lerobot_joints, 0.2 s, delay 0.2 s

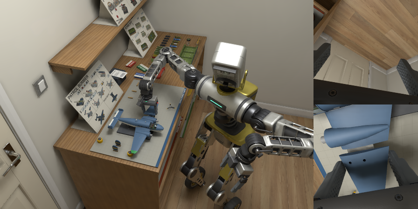R joints 90 107 -100 132 -91 83 -7, 237 -389 88, -5 9 -99, 53 -84 -11, 70. L joints -8 107 29 128 111 -76 15, 359 281 271, 29 -17 -94, 50 86 0, 110. Torso joints 388. Base. Camera 951 565 1228, -46 -58 -67, -76 65 -3
{"right_j1.pos": 89.7, "right_j2.pos": 106.8, "right_j3.pos": -100.4, "right_j4.pos": 131.9, "right_j5.pos": -91.0, "right_j6.pos": 82.6, "right_j7.pos": -7.2, "right_grip.pos": 64, "left_j1.pos": -8.1, "left_j2.pos": 106.9, "left_j3.pos": 28.7, "left_j4.pos": 127.8, "left_j5.pos": 110.8, "left_j6.pos": -75.8, "left_j7.pos": 14.5, "left_grip.pos": 100, "t1.pos": 388.1, "forward.pos": 0.0, "left.pos": 0.0, "turn_left.pos": 0.0}

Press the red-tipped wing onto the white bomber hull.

{"right_j1.pos": 89.0, "right_j2.pos": 106.0, "right_j3.pos": -101.2, "right_j4.pos": 131.9, "right_j5.pos": -92.4, "right_j6.pos": 81.3, "right_j7.pos": -6.3, "right_grip.pos": 55, "left_j1.pos": -8.1, "left_j2.pos": 106.9, "left_j3.pos": 28.7, "left_j4.pos": 127.8, "left_j5.pos": 110.8, "left_j6.pos": -75.8, "left_j7.pos": 14.5, "left_grip.pos": 100, "t1.pos": 388.1, "forward.pos": -0.1, "left.pos": -0.1, "turn_left.pos": 0.0}
